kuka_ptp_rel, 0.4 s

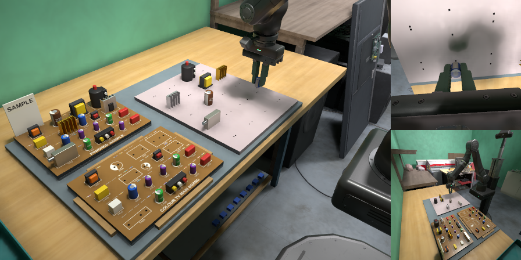R joints 6 42 95 0 43 -94, 509 -116 830, 0 0 -100, 100 -4 0, 16. Torso joints 417. Camera 112 680 1291, 50 -62 -60, -77 -64 1

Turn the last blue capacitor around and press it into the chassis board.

PTP_REL {A1 -9.75, A2 -6.16, A3 0.08, A4 -0.16, A5 5.95, A6 39.53}
GRIP(0.1)
